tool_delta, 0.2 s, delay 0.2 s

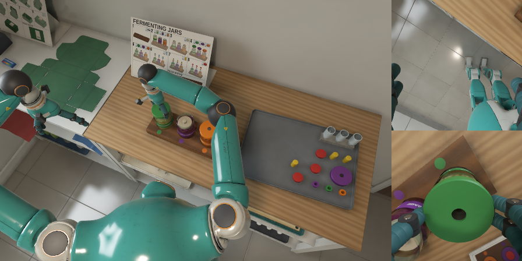R -213 943 592, 1 100 0, -54 1 84, 72, tips 0 -43 145, 12 46 146, -12 45 146. L -504 747 416, 0 100 0, 99 0 12, 126, tips 0 75 145, 12 -74 147, -12 -74 147. Base. Camera 1088, -6 89 46, 100 7 0

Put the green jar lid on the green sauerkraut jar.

R500500508500500500485t500538489i500466494m500467494 L500500500 B500500500
